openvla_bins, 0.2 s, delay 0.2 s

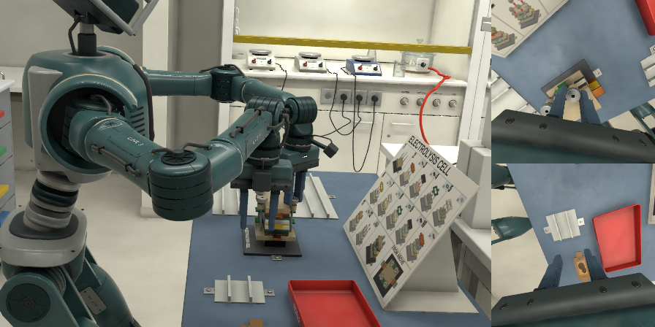R 23 111 1191, -6 96 29, 100 5 5, 42. L 111 80 1466, -5 96 29, -71 17 -68, 25. Base. Camera 619, 5 -96 -29

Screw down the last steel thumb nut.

128 128 128 128 128 128 97 128 128 128 128 128 128 92 128 128 128
